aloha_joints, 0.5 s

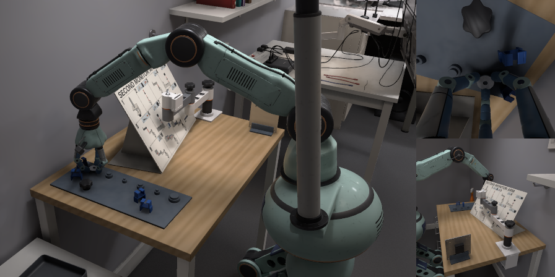R joints -16 49 68 -4 53 27, 581 170 802, 0 0 -100, 99 -17 0, 25, tips 0 -20 146, 18 9 146, -18 11 146. Torso joints 225. Base. Camera -214 1012 1529, 37 -79 -48, -89 -45 5
[-0.273, 0.859, 1.189, -0.061, 0.927, 0.475, 0.18, 0.000, -0.020, 0.146, 0.018, 0.009, 0.146, -0.018, 0.011, 0.146, 0.225, 0.000, 0.000, 0.000]

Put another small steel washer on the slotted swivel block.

[-0.275, 0.777, 1.187, -0.059, 1.012, 0.472, 0.07, 0.000, -0.012, 0.143, 0.006, 0.003, 0.141, -0.007, 0.004, 0.141, 0.225, 0.000, 0.000, 0.000]
